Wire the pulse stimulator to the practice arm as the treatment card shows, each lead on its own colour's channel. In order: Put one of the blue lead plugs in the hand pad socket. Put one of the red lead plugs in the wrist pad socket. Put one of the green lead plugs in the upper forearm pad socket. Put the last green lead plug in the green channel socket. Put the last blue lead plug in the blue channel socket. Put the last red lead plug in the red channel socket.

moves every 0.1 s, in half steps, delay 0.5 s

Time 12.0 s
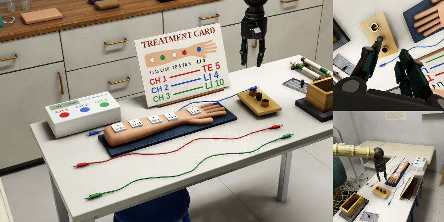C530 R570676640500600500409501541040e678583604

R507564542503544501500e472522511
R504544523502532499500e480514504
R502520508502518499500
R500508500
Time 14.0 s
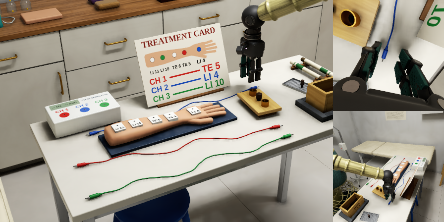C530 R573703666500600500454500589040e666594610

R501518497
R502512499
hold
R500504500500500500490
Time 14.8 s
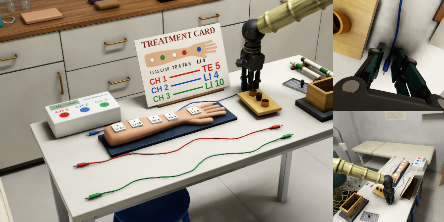C530 R574715664500600500456500590024e664597612

hold
R497494499498502501500
R496486497497504504500
R491468496496508514500
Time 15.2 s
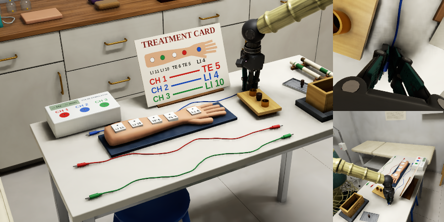C530 R574715664500600500456500590010e664598612

R486454492492516523500
R479448486487522534500
R470450482486528542500e587506521
R462456477486530546500
R452460471490532549500
R444462464493534549500
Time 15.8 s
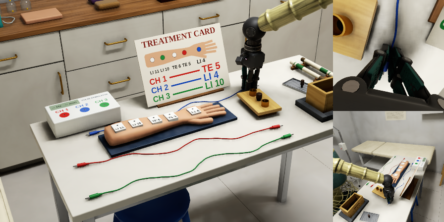C530 R572711663493600498460499592010e670596613

R440464457495532549500
R435470451499532548500
R428474443502534549500
R425474434506534549500
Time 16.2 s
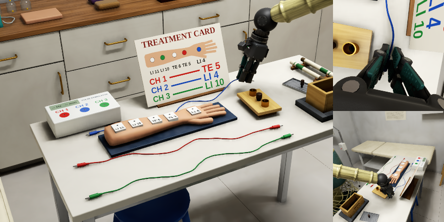C530 R565701659462592493481499598010e687597616

R425476429509532545500e433460461
R424480423511532544500e419476469
R425486420514534542500e406490474
R426490415517536539500
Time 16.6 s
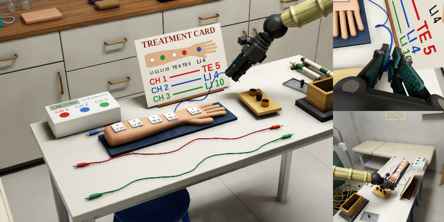C530 R551694650431572505506500600010e690593613

R428492409518536538500
R435498410519534535500e351512449
R447506420519534531500e350522443
R458514436518532524500e365532448
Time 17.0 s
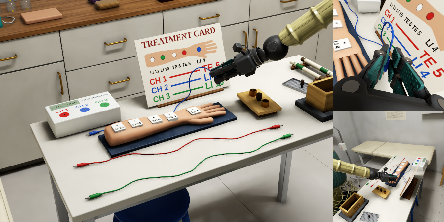C530 R535689634415545528531500595010e673586605

R470522450515526519500e386540458
R482522467512520514500e418534472
R492516481507512508500e452526483
R497508490504506503500e477512492
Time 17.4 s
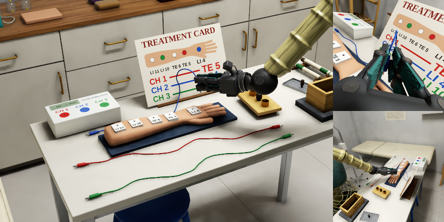C530 R520687616417517554555500584010e643588595

R501502497
hold
hold
hold
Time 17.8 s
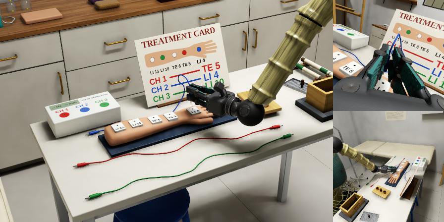C530 R515691607427501569569500573010e625595588

hold
hold
R498500501
hold
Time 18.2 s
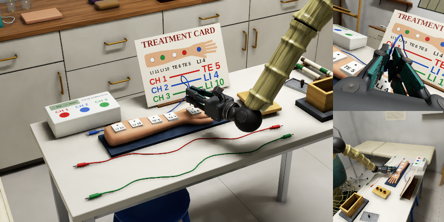C530 R515692607429500570570500571010e624595588

R500500500
hold
hold
R506508506
R512516509
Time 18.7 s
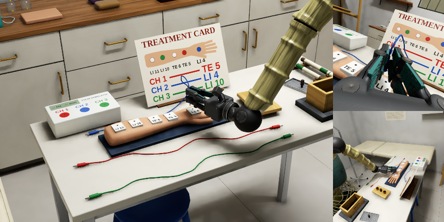C530 R515692607428500570570500572010e624595588

R512518509
R508512507
R505510504
R501512502
R500514500
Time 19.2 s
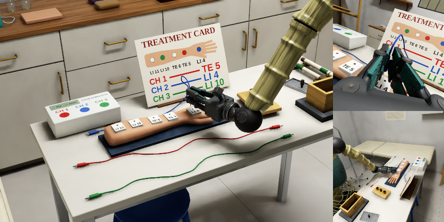C530 R516694608428500570570500572010e624596589

R500514500
hold
hold
hold
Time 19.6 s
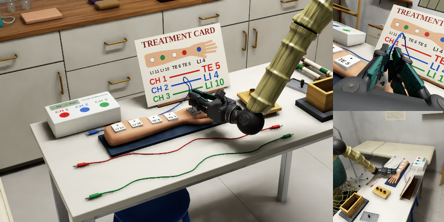C530 R517697609428500570570500572010e624598591

hold
hold
hold
hold
